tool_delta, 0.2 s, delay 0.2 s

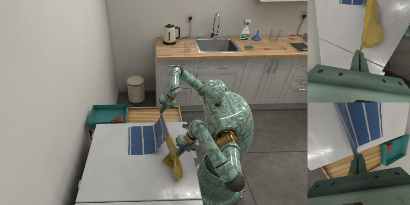R 45 1019 1205, -41 91 -1, -91 -41 -3, 2. L 123 948 762, -43 90 -1, 90 43 2, 2. Base. Camera 1238, -1 61 79, 100 1 0

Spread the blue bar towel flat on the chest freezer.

R500443532524499500499 L500575540475501500499 B500500500
